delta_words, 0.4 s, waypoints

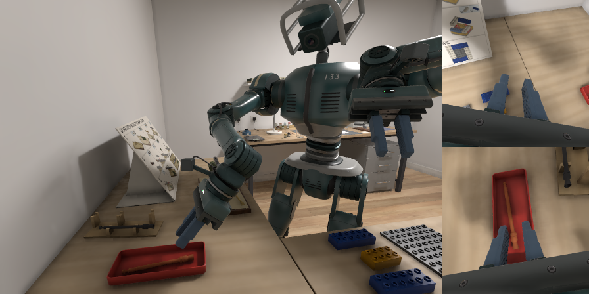R -93 285 372, -64 76 -13, -20 -1 98, 22. L 280 95 323, -27 70 -67, -93 0 37, 22. Base. Camera 345, -1 24 97, 100 4 0

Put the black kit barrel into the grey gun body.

R left 104 up 36 away 86 cw 12 tipright 2 L right 0 B500500500
